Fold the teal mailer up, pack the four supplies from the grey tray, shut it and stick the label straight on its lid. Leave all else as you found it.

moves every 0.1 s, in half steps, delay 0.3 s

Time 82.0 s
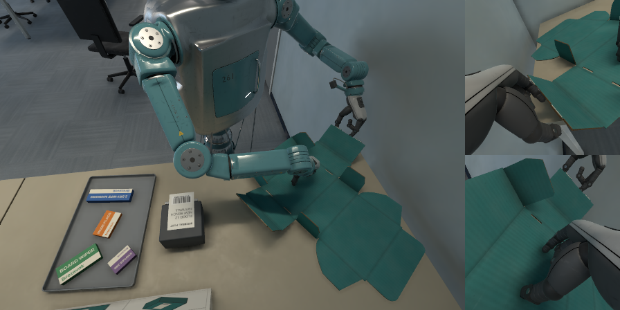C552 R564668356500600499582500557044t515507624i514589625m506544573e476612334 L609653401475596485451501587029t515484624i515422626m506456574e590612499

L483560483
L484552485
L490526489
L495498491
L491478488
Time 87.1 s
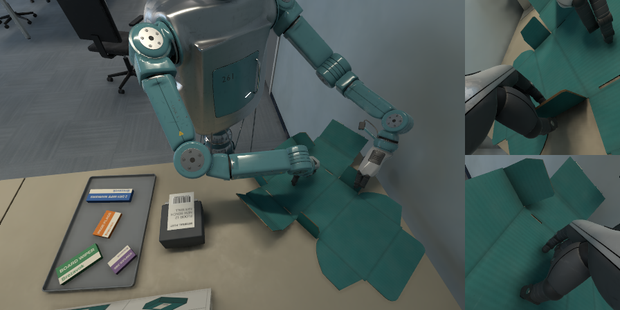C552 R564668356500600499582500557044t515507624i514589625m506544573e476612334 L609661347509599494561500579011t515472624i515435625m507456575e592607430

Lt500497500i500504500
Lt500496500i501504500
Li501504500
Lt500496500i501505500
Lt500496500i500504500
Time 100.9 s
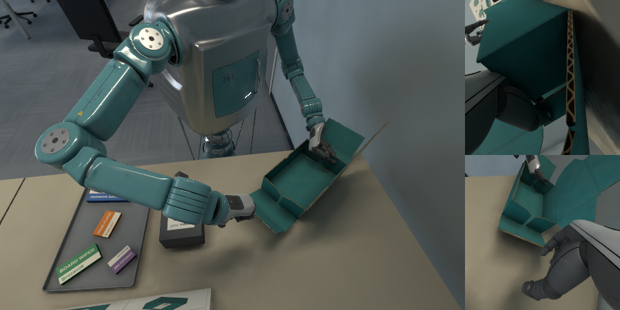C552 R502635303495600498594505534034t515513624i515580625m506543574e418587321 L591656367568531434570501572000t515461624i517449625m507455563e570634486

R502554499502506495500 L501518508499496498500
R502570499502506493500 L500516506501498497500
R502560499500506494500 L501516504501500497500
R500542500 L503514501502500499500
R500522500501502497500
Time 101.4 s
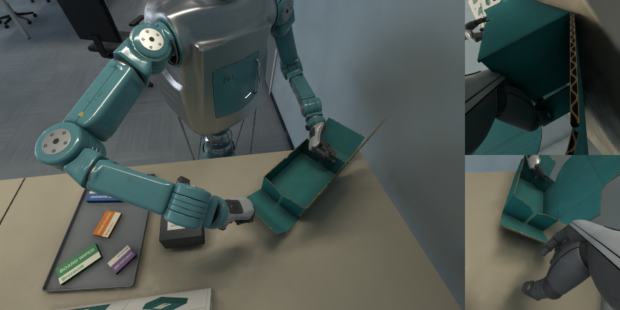C552 R503641303497600499595503532034t515513624i515580625m506543574e418588322 L591656367568533435568501573000t515461624i517449625m507455563e569634487

hold
R502502499500500500500
hold
R503500503 Lt505472486i506526485
R516504513502498499500 Lt506466481i507532479
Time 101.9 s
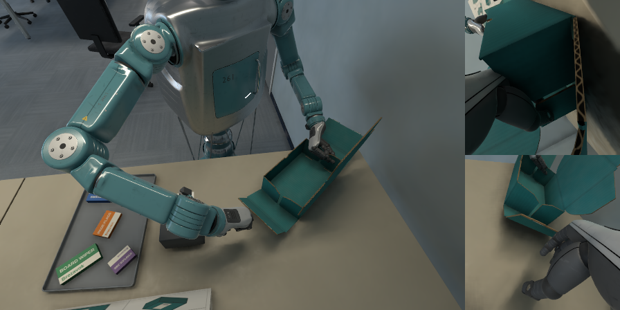C552 R503651303501600500596499529034t515513624i515580625m506543574e417592323 L591656368568536436569501573000t514461624i517449625m507455563e570634486

R533508526501496497500 Lt506465480i507533478
R554514542502492493500 Lt506464480
R568516552503490490500 Lt506464480i507533478
R571510555508484480500
R565498551514478467500
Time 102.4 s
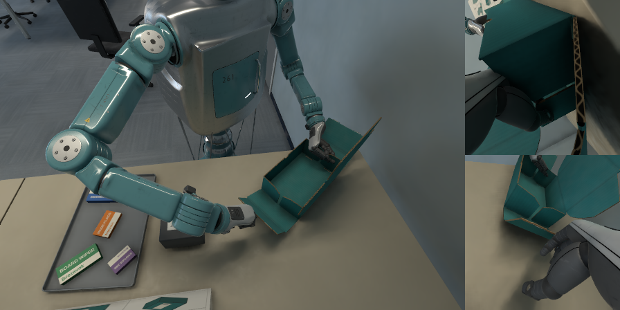C552 R506652306501600501595499530034t515513624i515580625m506543574e419593323 L591656367568535435569501573000t515460623i517449625m507455563e570634486

R547484536518478462500i500501500 L503514503
R532474523520478463500
R528474518520476463500
R532482518521476465500
R535496521521478469500i500502500
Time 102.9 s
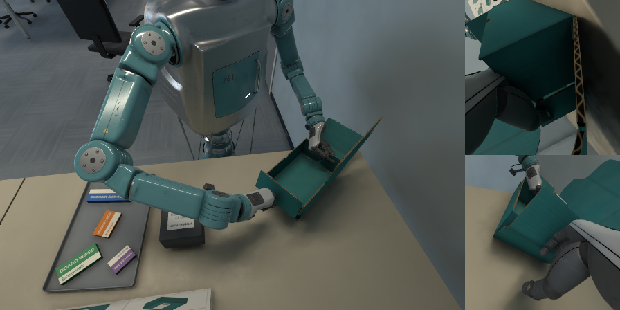C552 R524652320523597512586475544034t515513624i515580625m506543574e427603324 L591656367568535435569501573000t515460624i517449625m507455563e570634486

R539504526520482473500
R541506530513486484500e548520510
R540504532506490494500i500502500
R538502533500494500500i500503500 L503512503502498499500
R533506533494498506500t500501500i500501500 L503512503503496501500
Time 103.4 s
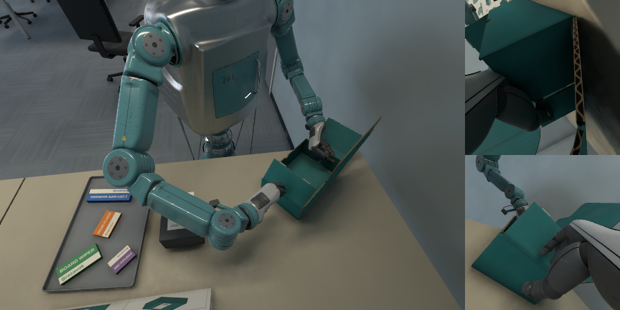C552 R533648326546581537563442551034t515512624i515580625m506543574e438613328 L591656368568535435569501573000t515460624i517450625m507455563e570634487

R527508522483500519500t500502500 L503512503503498501500
R520512514473500531500t500503500i500497500 L503512503504498501500
R513512506473500531500t500507500i500493500m500500499
R507510502477502525500t501517498i502483498m500500497
R503510501478502523500t502527494i503473494 L504512501502500499500
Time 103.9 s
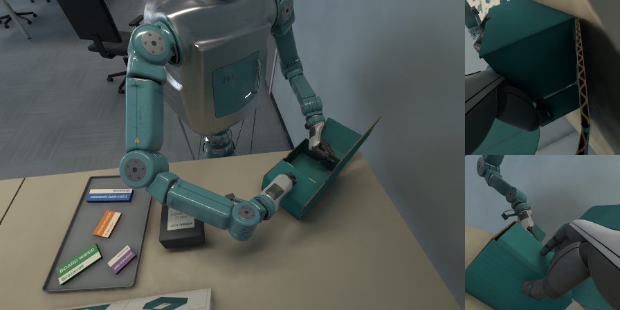C552 R542649334541583537562444555034t515513624i515581625m506543574e445614328 L591656368568537437568501573000t515460624i517449625m507455563e569634486

R503508503480500520500t501521495i502479495m500500497
R503506503487498516500t501516497i501488498m500500497
R503504501493500509500t500513497m500500497
R502504499494500506500t500512498i500495500m500500497e506488494
R500506500494500506500t500509498i500497500m500500497
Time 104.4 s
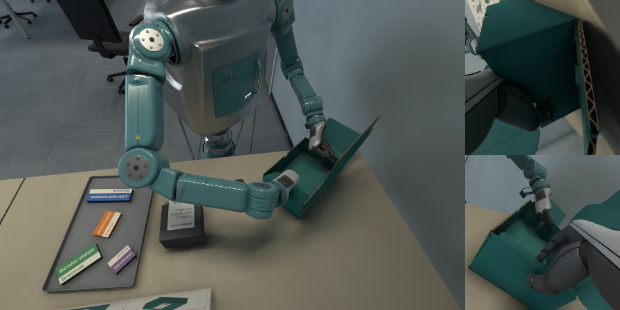C552 R543652334520597517573474564011t516527623i517562623m507543571e449607323 L591656368568538437568501573000t515460624i517450625m507455563e570634486

R500506500494500506500t500504499i499500500m500500497
R500508500496500506500t500502500i500502501m500500497
R499508498498500505500t499500500
R499508498t500505500i500497500m500501499
R497508497t501513497i501487496
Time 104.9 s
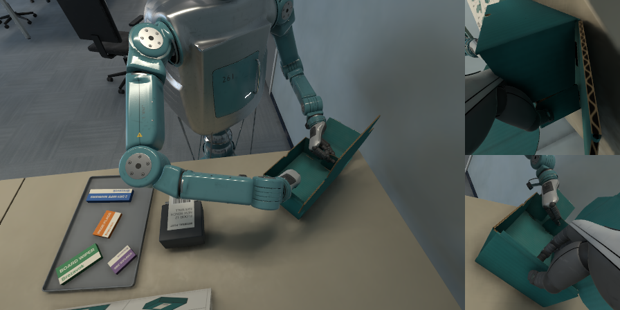C552 R542653334512599510574484565007t516531623i516562624m507543566e451604322 L591656368568538437568501574000t515460624i517450625m507455563e569634486

R497508497t502521493i503479492
R496508495t502520493i503479492
R496508495502498499500t502521492i504477491
R494508496i504476490
R494508496503500497500t503521492i505474489 Lt507463480i507533479
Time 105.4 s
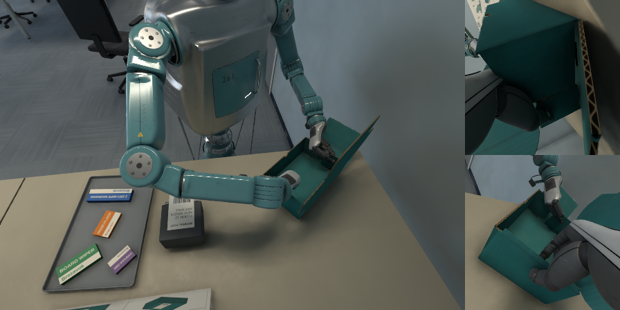C552 R542654333510599508575487565004t516534623i516562624m507544564e451604322 L591656368568538437568501574000t515460624i517450625m507455563e569634486

R492508496i503472488
R492508496504500499500t502521491i503471487
R496508495
R497508497502500499500t503522490i506469485
R499508498
